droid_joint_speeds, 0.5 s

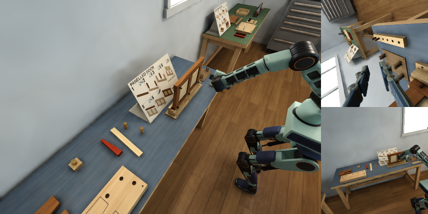R joints -33 46 -14 92 -62 70 54, 608 -38 167, 27 -88 -39, 7 43 -90, 28. Torso joints 308. Base. Camera 426 953 835, 37 -56 -74, -83 -56 1

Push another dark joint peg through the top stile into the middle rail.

[0.25, 0.01, -0.04, -0.19, 0.39, -0.07, 0.41, 0.80, 0.000, 0.000, 0.000, 0.000]
